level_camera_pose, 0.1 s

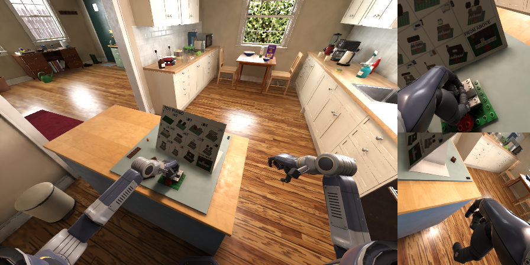R 354 539 335, 0 100 0, -31 0 95, 40, tips 15 9 116, 15 84 117, 6 44 75, -10 40 66, -22 39 59. L -126 649 389, 18 98 -8, -38 0 -92, 0, tips 18 -40 106, 19 -50 107, 7 -44 72, -10 -41 64, -21 -39 58. Base. Camera 1554, 0 66 75, 100 0 0
R589635334500600500469500595040t500500500i500500500m500500500r500500500l500500500 L469662347518598492462500408000t500500500i500500500m500500500r500500500l500500500 B500500500

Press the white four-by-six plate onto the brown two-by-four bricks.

L468662347518598492462500408000t504478484i505519484m500500497r500500497l501499497
